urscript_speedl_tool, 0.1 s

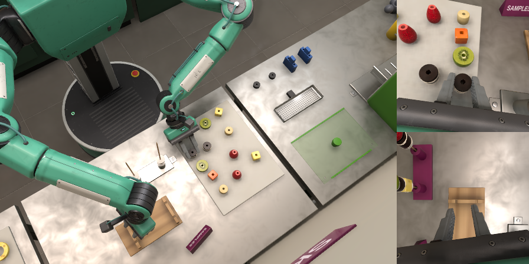R -180 1024 113, -25 94 -23, -69 -1 73, 30. L -2 1122 391, 39 71 -59, -84 1 -55, 28. Base. Camera 1936, 2 92 39, 100 -2 0

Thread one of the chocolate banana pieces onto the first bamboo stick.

speedl(in_tool([0.000, 0.000, 0.000, 0.00, 0.00, 0.00]), a=5) # right
rq_move(186) # right
speedl(in_tool([0.000, 0.000, 0.000, 0.00, 0.00, 0.00]), a=5) # left
rq_move(194) # left
set_base([0.000, 0.000, 0.00])
